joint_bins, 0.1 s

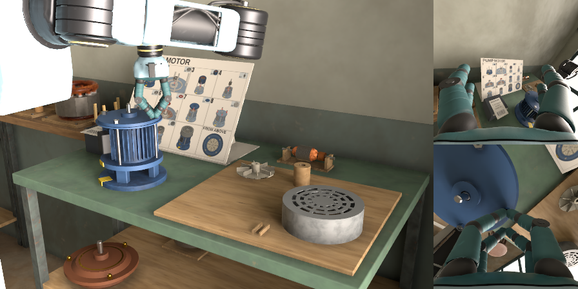R joints 78 32 -83 111 -99 93 -54, 406 -61 189, 1 1 -100, 67 -74 0, 0, tips 19 -5 130, 19 8 131, -19 5 131, -19 -5 131. L joints -1 22 55 127 -81 85 -108, 412 367 403, 80 -60 -7, -55 -77 32, 112, tips 19 66 131, 19 -66 131, -19 -66 131, -19 66 131. Torso joints 772. Base. Camera -441 -784 472, 80 51 -32, 54 -84 -1

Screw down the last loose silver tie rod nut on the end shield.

126 125 130 127 126 130 175 1 128 128 128 128 128 128 128 128 128 128 128 128 128 128 128 128 128 128 128 255 128 128 128 128 128 128 128 128 128 128 128 128 128 128 128 128
